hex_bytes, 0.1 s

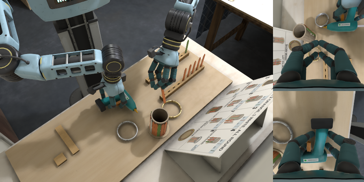R -116 711 452, -13 99 -5, -57 -4 82, 30, tips 19 -17 131, 19 29 131, -19 26 131, -19 -38 131. L 59 629 461, -27 80 -53, -61 28 74, 0, tips 19 7 130, 19 -6 131, -19 -7 131, -19 7 131. Base. Camera 777, -2 82 57, 100 3 0

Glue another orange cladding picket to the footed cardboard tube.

87984A7F67F080B839DF7800800800800800800800800800800800800800800800800800800FFF800800800800800800800800800800800800800800800
